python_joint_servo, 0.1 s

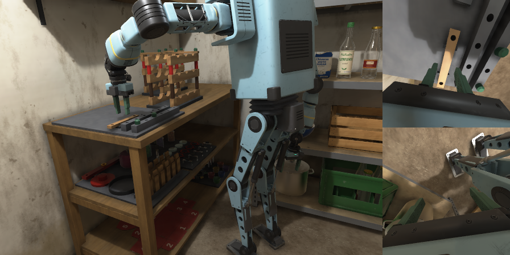R joints -10 17 -45 39 -162 8 -132, -26 -262 432, 6 13 -99, 31 94 14, 110. L joints 86 97 -104 99 88 -65 -64, 269 607 913, 0 0 -100, -91 -42 1, 41. Torso joints 516. Base. Camera -734 999 1172, 76 -57 -32, -61 -79 -4
right.servo_j([-0.169, 0.299, -0.780, 0.688, -2.834, 0.137, -2.306])
right.gripper.move(0.110)
left.servo_j([1.505, 1.694, -1.815, 1.719, 1.531, -1.134, -1.110])
left.gripper.move(0.041)
torso.move(0.516)
base.move(0.000, 0.000, 0.000)

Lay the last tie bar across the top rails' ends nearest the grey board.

right.servo_j([-0.169, 0.299, -0.780, 0.687, -2.834, 0.136, -2.306])
left.servo_j([1.483, 1.677, -1.834, 1.704, 1.528, -1.091, -1.105])
